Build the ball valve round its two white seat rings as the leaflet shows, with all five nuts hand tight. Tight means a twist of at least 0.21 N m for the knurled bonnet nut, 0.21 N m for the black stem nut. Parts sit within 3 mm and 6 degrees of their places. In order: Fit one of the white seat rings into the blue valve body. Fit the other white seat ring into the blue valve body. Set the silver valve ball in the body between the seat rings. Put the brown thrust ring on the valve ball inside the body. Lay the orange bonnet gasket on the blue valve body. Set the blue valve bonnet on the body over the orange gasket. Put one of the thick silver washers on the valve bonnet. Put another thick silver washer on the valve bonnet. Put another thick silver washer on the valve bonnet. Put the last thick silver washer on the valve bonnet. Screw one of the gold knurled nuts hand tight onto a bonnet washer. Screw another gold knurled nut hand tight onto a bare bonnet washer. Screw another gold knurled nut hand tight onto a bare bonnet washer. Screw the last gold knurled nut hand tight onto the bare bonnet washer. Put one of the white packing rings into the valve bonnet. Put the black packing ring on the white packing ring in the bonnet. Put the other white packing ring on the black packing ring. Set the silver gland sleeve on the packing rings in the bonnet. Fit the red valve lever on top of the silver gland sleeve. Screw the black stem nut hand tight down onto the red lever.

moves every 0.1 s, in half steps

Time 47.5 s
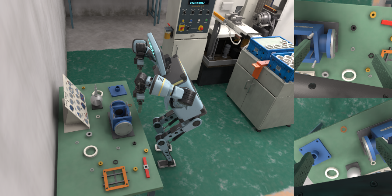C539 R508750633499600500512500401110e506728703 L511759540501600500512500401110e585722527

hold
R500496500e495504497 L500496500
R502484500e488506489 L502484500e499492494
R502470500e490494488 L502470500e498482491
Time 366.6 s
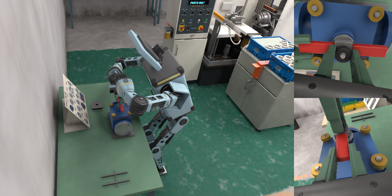C539 R472786588530526408405500469021e465782715 L477784575499600500504500400027e510727504

L499500502498604499500
L499500502498604499500e492514504
L499500502498602499500
L500500500497602501500
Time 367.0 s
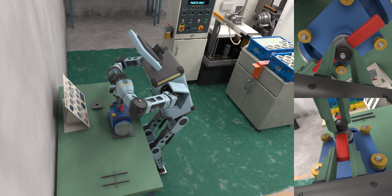C539 R472786588530526408405500469021e465782715 L477784575500600500440500420027e509731504

L500500500499602502500e498510499
L500502500500602500500
L499502502497602501500
L499502502497602501500
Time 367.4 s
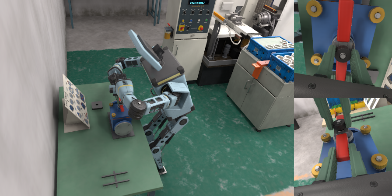C539 R472786588530526408405500469021e465782715 L477784575500600500400500495027e508734504

L499502502500604500500e495512503
L499502502500604500500
L501502503499602502500
L501502503499602502500e497510501
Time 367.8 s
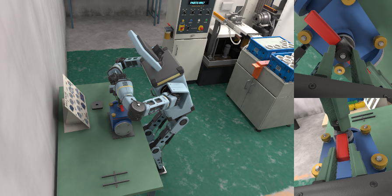C539 R472786588530526408405500469021e465783715 L477784575500600499426500567027e507737504

L500502500500602500500
L500502500500602500500
L499502502500602500500e497510501
L501502503500604500500
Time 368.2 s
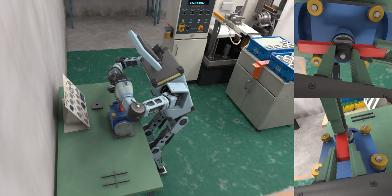C539 R472786588530526408405500469021e465782715 L477784575500600500495500600027e507739504

L502502501500604500500
L500502500500602500500
L500502500498602499500e497508501
L500502500497592501510
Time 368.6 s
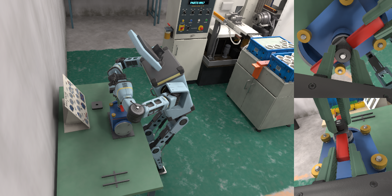C539 R472786588530526408405500469021e465782715 L477784575500600500566500575028e506742504

L500502500499536502509
L500500500500472500500
L500498500500430500500
L500500500500406500500e503484499
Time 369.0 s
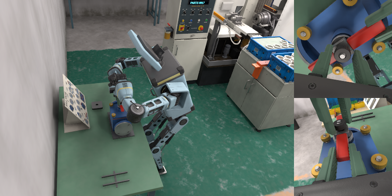C539 R472786588530526408405500469021e465782715 L477784575500600500545500589036e506742504

L500500500500398500500
L500500500502398501500
L500500500502396501500e505486497
L500500500500396500500
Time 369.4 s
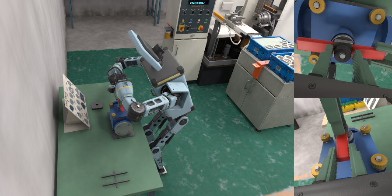C539 R472786588530526408405500469021e465782715 L477784575499600500468500595036e507739504

L500498500500398500500
L500500500502398501500
L500500500502396501500e505484497
L500500500500396500500
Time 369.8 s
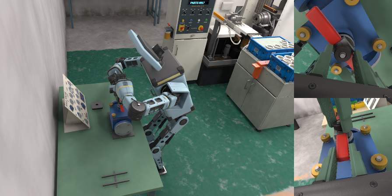C539 R472786588530526408405500469021e465782715 L477784575499600500410499544036e507737504

L501500498501398498500
L500500500502398501500e504484499
L500500500502396501500
L502500501500396500500
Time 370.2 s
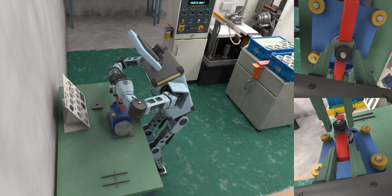C539 R472786588530526408405500469021e465782715 L477784575499600500406499467036e508733504

L500500500500398500500
L500500500502398501500e504484501
L500500500502396501500
L500498500503396499500e503482503
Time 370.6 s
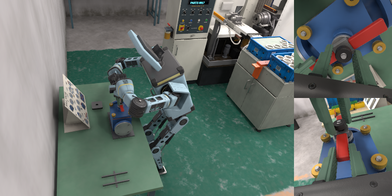C539 R472786588530526408405500469021e465782715 L477784575500600500457499410036e509730504

L500498500503398499500
L500500500500398500500
L500502500500396500500e506480500
L500500500502396501500
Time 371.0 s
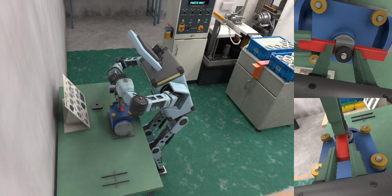C539 R472786588530526408405500469021e465782715 L477784575500600500534500406036e510726505

L500498500502398501500
L500500500500406500500
L500500500500440500500e503486503
hold
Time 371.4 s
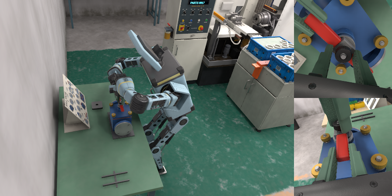C539 R472786588530526408405500469021e465782715 L477784575499600500579500438036e510723505

hold
hold
L500500500500524500464
L500500500500550500500
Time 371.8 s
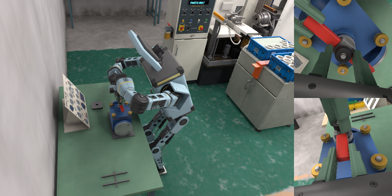C539 R472786588530526408405500469021e465782715 L477784575499600500570500429029e510724505

L500502500500572500500
L500502500500588500500e496512501
L500502500500594500500
L500502500498596499500
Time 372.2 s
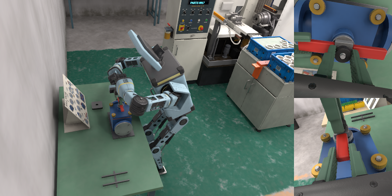C539 R472786588530526408405500469021e465782715 L477784575500600500512500401026e510727504

L500502500498596499500
L497502501498596499500e496510499
L497502501498596499500
L499502502499596502500
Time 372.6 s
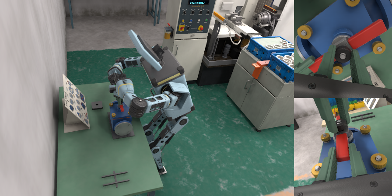C539 R472786588530526408405500469021e465782715 L477784575500600500442500419026e509730504

L500502500499596502500
L499502502499596502500e496514501
L497502501497596501500
L499502502499594502500
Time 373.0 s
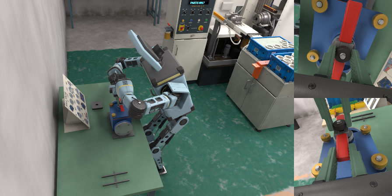C539 R472786588530526408405500469021e465782715 L477784575500600500402500478026e508734504

L499502502499580502500e497508501
L499502502499564502500
L499502502499556502500
L499502502499554502500
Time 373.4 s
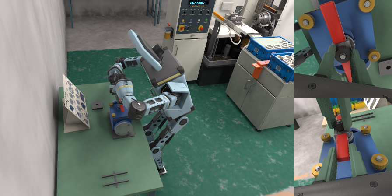C539 R472786588530526408405500469021e465782715 L477784574500600500402500522026e508736504

L499502502499554502500
L499502502499556502500e501500498
L499502502500556500500
L501502503500552500500
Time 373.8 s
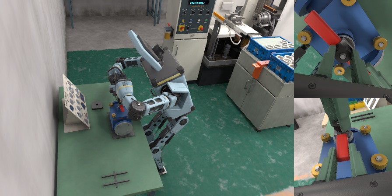C539 R472786588530526408405500469021e465782715 L477784574500600499422500563026e507736504

L501502503500540500500
L501502503502528501500
L501502503500522500500
L501502503500520500500
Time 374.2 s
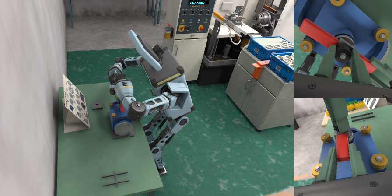C539 R472786588530526408405500469021e465782715 L476784574500600499437500577026e507738504

L501502503500518500500
R500500500 L500500500500498500500
hold
L500500500500494500500
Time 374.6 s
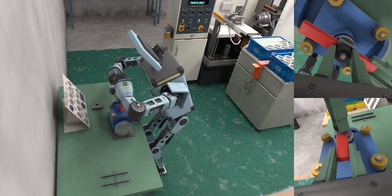C539 R472786588530526408405500469021e465782715 L476784574500600499438500578026e507738504

hold
hold
L500500500500514500500
L500500500500530500500
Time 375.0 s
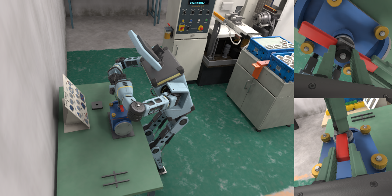C539 R472786588529526408405500470021e465782715 L476784574500600499443500582026e507738504

L500500500500538500500
L500500500500538500500
L500500500498538499500
L502500501498536499500
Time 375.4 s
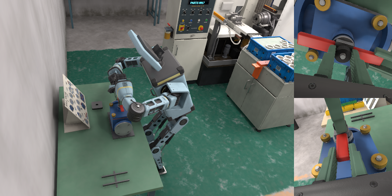C539 R472786588529526408405500470021e465782715 L476784575500600499467500594026e507740504

L502500501500524500500
hold
hold
R500500500500498500515 L500500500500502500510
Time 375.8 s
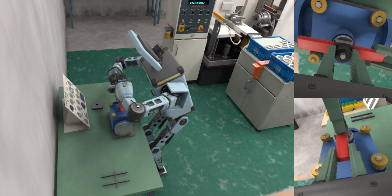C539 R472786588529526408405500470021e465782715 L476784575499600499473500596026e506740504

hold
hold
hold
R499498504 L500496500
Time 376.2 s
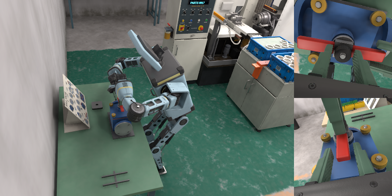C539 R472786588530526408405500469036e465782715 L476784575499600499474500597036e506740504

R492492525 L500474500e501478504
R484488551 L502452494
R476486576 L511452466
R471486592 L519466433
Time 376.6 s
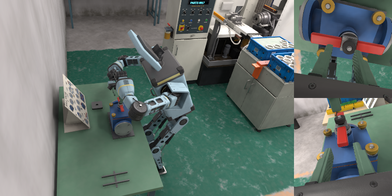C539 R468783602530526408405500469036e469781724 L478775569499600499474500597036e509736502

R472492596500500500500 L526484412
R474498595 L528498404e574508439
R479502579 L529504402e582512440
R483502560 L528502404e585516445
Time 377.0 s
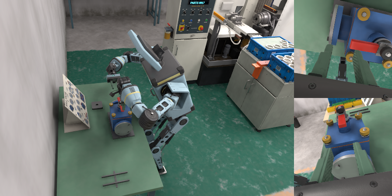C539 R463782620530526408405500469036e480776738 L484774548499600500474500597036e526738488

R490502532 L528504404e584518453
L529504402e586516460
L529504402e586516466
L528502404e581512475
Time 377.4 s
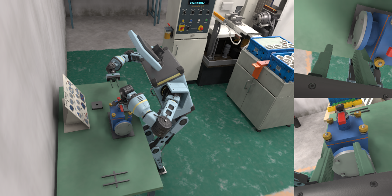C539 R462782623530526408405500469036e483775741 L490775527499600500474500597036e545742479

L525502416e571510483
L520502431e556508488
L510502461
L502500488
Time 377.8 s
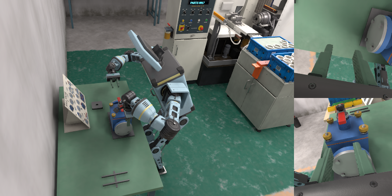C539 R462782623530526408405500469036e483775741 L494776514500600500474500597036e557743476

hold
hold
hold
R500500500
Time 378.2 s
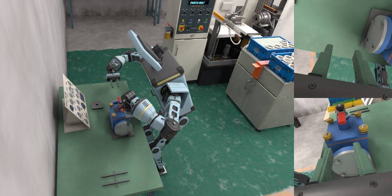C539 R462782623530526408405500469036e483775741 L494775514500600499474501596036e557743476

hold
hold
hold
hold
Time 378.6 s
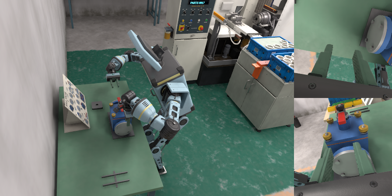C539 R462782623530526408405500469036e483775741 L494775514500600499474501596036e557743476

done
